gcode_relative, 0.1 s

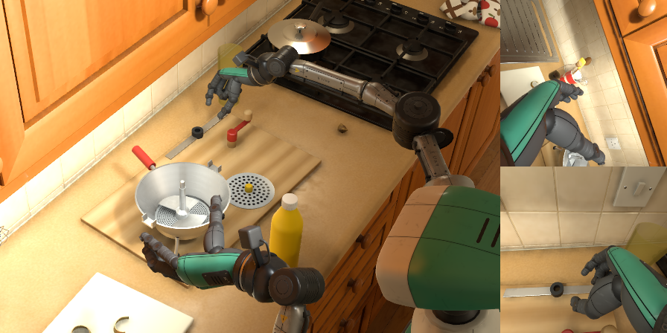R 654 -587 76, 34 36 -87, 72 -70 -1, 25, tips 15 19 124, 15 75 125, 6 44 74, -10 40 66, -21 39 59. L 511 104 415, 56 -82 -5, -74 -53 41, 96, tips 15 12 123, 21 -106 124, 4 -106 125, -13 -107 122, -28 -104 102. Base. Camera 240 917 1307, 15 -72 -67, -97 -25 5

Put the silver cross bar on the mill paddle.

T1 G91 G1 X0.0 Y0.0 Z0.0 A0.0 B0.0 C0.0 S25.2
